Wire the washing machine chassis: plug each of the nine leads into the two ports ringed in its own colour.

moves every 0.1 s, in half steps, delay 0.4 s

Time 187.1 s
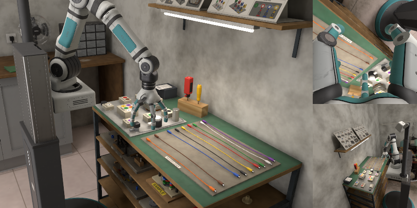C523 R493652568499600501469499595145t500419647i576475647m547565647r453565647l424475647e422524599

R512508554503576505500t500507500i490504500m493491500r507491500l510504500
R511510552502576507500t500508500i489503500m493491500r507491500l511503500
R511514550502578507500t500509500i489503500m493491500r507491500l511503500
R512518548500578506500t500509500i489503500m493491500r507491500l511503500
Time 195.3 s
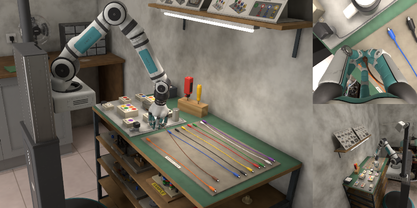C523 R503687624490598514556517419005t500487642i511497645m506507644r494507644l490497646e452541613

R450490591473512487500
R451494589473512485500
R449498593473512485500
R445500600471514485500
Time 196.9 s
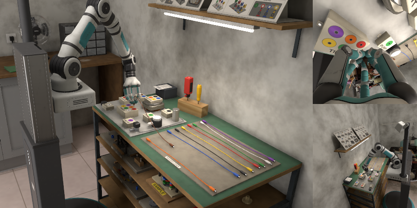C523 R469680688515590459533456416005t500487642i511497645m506507644r494507644l490497646e426541662

R500498494
Ri458514453r523469462
hold
hold
R499510497499500497500
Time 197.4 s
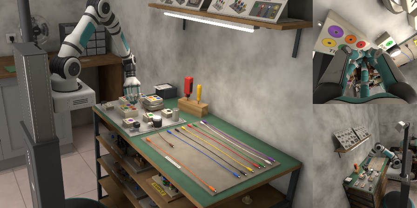C523 R469680687515590459533457416005t500487642i511497645m506507644r494507644l490497646e426541662

R500522500
R500522500498500499500
R501514498
R499510496
R499510497
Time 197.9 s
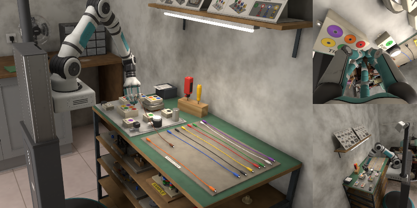C523 R469680687515590459532456416005t500487642i511497645m506507644r494507644l490497646e426542662

R499510497t500522484i457513452l541514453
R499508497
R499506497
hold
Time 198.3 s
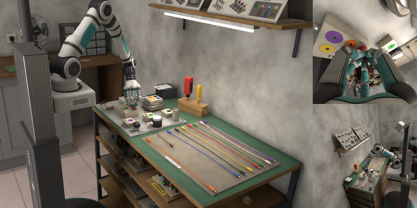C523 R469684687515589458532455417005t500487642i511497645m506507644r494507644l490497646e427545665

hold
R501500498
R501498498
hold
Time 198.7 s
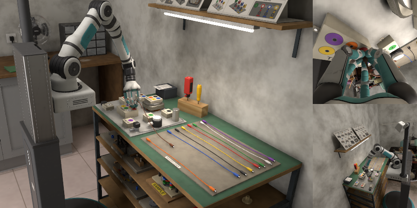C523 R469686687516589458532455417005t500487642i511497645m506507644r494507644l490497645e428545666

R499498497
hold
Ri457514451m477469463
Rt500517489i464512466m481475474r518474474l535512467
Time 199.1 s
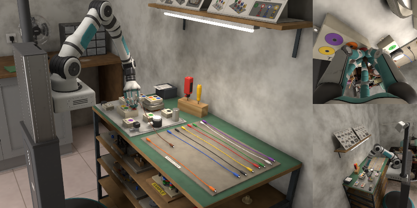C523 R469686687515589458532455417005t500487642i511497645m506507644r494507644l490497645e428545666

Rt500506497i485505491m493490493r507490493l514505491
Rt500499500i499500500m500499500r501500500l501500500
Ri501500500m501500500r500501500l500500499
Rt500500499m500500499r500500499l500500499
Rt500500499i500500499m500500499r500500499l500500499
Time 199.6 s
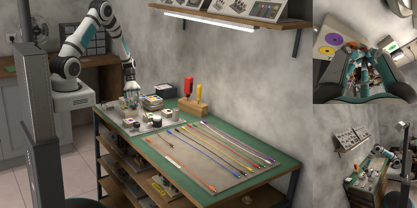C523 R469686687516589458532455417006t500486643i511497646m506507644r494507644l490497646e428545665

Rt500498499i501499499m501501499r499501499l499500499
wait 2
Rl499500500
Rt500501500
R498492499t500502500l500499500
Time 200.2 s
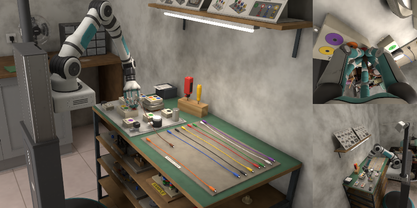C523 R469686687516589458532455417012t500483643i514496646m508510644r493510644l487496646e428545665

R497484501t500503500l501500500
R501466498t500503500
R506448489
R523440459499490504500
R540444429499478510500t500498502i503499500m502503501r498503501l497499500
R551462413498458520500t500495503i506498501m503506502r496506502l493498501
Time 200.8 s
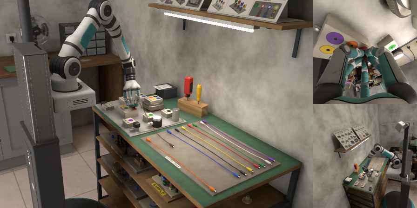C523 R469684688515589458532455417013t500484642i514495646m509511644r492511644l486495646e427545665

R551478413495440528500t500493504m503507502r496507502
R546490420492432531500t500493504
R542494427492430531500t500497501
R538498432495428530500
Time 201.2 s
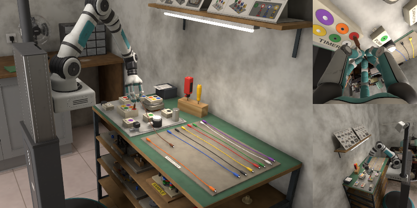C523 R473673680516590459540456419013t500485643i514495646m510510644r491511644l487496646e426537656

R537498436495428528500
R535498438495428528500
R534498439495428528500
R531498441496426526500
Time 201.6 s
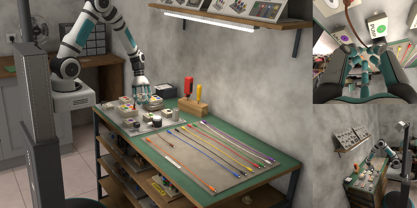C523 R483671663514592462580467449027t500478647i520493647m512517646r488517646l480494646e429533645

R531498443497426524500
R531498443497426524500
R532500445495426523500
R532502445495426522500
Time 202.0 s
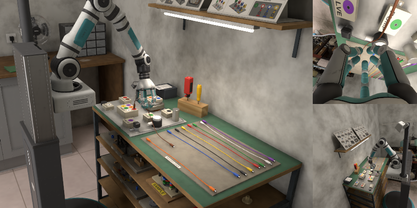C523 R491671651513594467599486499027t500479646i520493647m513517646r487517646l480494647e431531637

R533504443497426522500
R533506443497426522500
R533508443496424520500
R531512441496424518500
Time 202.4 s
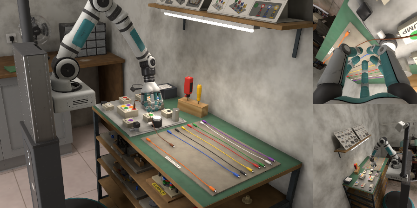C523 R498671639513595472586504550027t500479646i520493647m513517646r487517646l480494647e434530631

R532516439496424518500
R535522438496424518500
R536526438497424516500
R538534434498426514500
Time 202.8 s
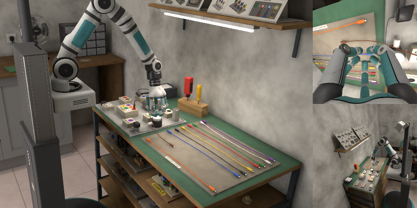C523 R504672629511596476552515584027t500479646i520493647m513517646r487517646l480494647e438532625

R538540432498428514500
R535546436498442512500
R530542445500458506500
R517526466499476502500
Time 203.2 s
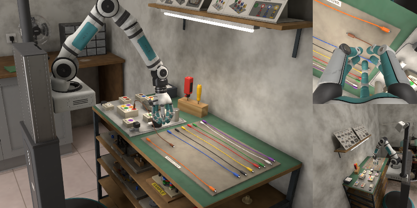C523 R513677615510598481491520598027t500479646i520493647m513517646r487517646l480494647e445535618

R504508487
hold
hold
hold
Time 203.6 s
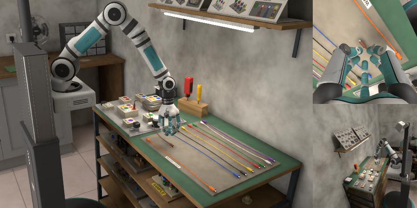C523 R521687602509598485450518585027t500479646i520493647m513517646r487517646l480494647e454543611

R499498502
R499498504
hold
hold
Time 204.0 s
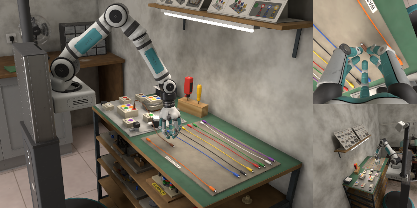C523 R522688600510598485447518583027t500478646i520493647m513517646r487517646l480494647e455544610

hold
R498518499
R498538499
R498544499
R498534499
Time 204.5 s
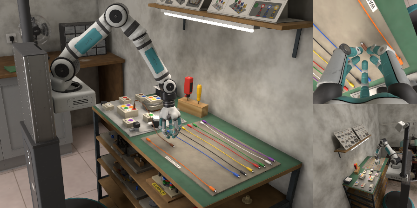C523 R522688601510598485447518583027t500478646i520493647m513517646r487517646l480494647e455544611

R498524499
R498518499
R498512499
hold
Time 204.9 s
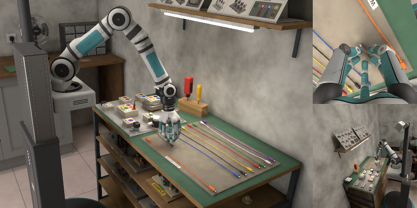C523 R522694601510598485447518583027t500479646i520493647m513517646r487517646l480494647e459548611

R499502497
R502502494
R502502492t500499501
R502502492
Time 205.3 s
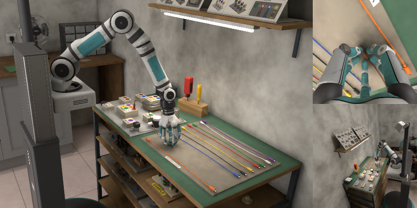C523 R522699600510598485447518583027t500479646i520493647m513517646r487517646l480494647e461551611

Rt500498502
Rt500497502
hold
R496502499
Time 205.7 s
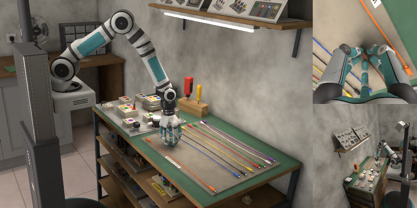C523 R522699600510598485447519583026t500480646i520493647m513517646r487517646l480494647e462551610

Rt500499501i498501500m499499500r501499500l502500500
R499502497i495502500m497497500r502497500l505501500
R499500496t500499500
R500500494t500499500i495502500m497496500r503496500l505502500
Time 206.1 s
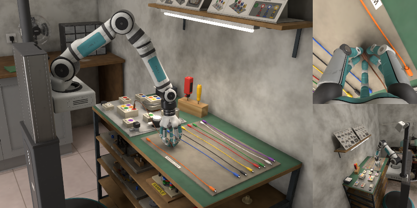C523 R523699599510598485447519583026t500479646i520493647m513517646r487517646l480494647e462551610

R500500494i495502500m497496500r503496500l505502500
Ri495502500m498496500l505502500
R499496497i494502500m500499500r499500500l505502500
R501494498i494502499m500500499r500501499l501500499
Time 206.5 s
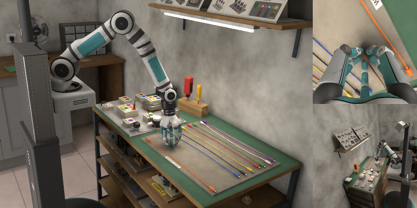C523 R523699599510598484447519583024t500480646i518494647m511516646r488516646l482494647e462551610

R501492498t500506497i490503493m493491494r506491494l511504493
R498490499t500520489i472509478m482475480r518476481l528509478
R498488499t500530478i461513458m475465462r525466463l541513459
R498482499t500527478i458515452m474466457r526466458l544515452
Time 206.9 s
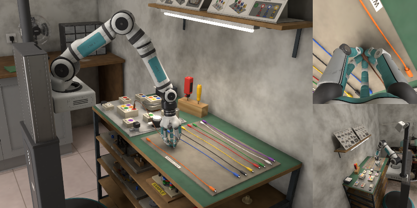C523 R523699598510598485447518583020t500479646i512496648m510513647r490513647l487496648e462552609

R498474499t500523482m476469460r525468461l544513453
R498460499i460514456m476469461
R498454499l543512455
R498468499
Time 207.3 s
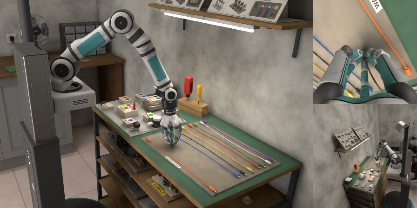C523 R523697598510598485447518583006t500488642i509496646m507508644r493508644l488497646e461550609

hold
R497498501
hold
R498498499t500521484
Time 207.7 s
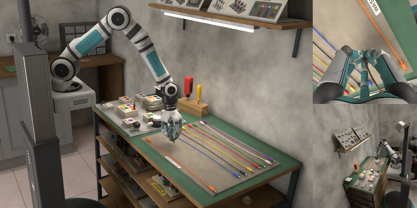C523 R523690598510598485447518583005t500489641i509496645m506507644r493508644l489497646e457546609

hold
R493482508500502500500
R484452524500506500500
R475422540503514499500i460514455l543511454
R465404550506526495500
